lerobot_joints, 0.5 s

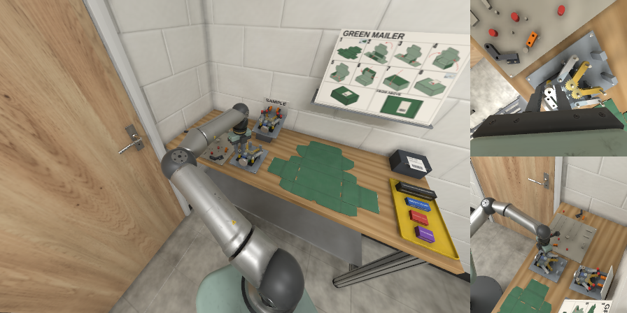R joints -33 70 -89 90 70 88 112, 586 -124 70, 0 0 -100, 18 -98 0, 26. Torso joints 479. Base. Head -21 44. Camera 9 121 627, 67 -26 -69, -36 -93 0
{"j1.pos": -32.6, "j2.pos": 70.3, "j3.pos": -88.7, "j4.pos": 90.5, "j5.pos": 70.4, "j6.pos": 88.5, "j7.pos": 112.4, "grip.pos": 24, "t1.pos": 479.3, "forward.pos": 0.0, "left.pos": 0.0, "turn_left.pos": 0.0, "pan.pos": -20.9, "tilt.pos": 43.9}

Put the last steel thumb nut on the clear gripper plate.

{"j1.pos": -32.1, "j2.pos": 68.7, "j3.pos": -89.0, "j4.pos": 88.1, "j5.pos": 68.8, "j6.pos": 89.4, "j7.pos": 108.8, "grip.pos": 29, "t1.pos": 479.2, "forward.pos": 0.0, "left.pos": 0.0, "turn_left.pos": 0.0, "pan.pos": -20.7, "tilt.pos": 43.8}
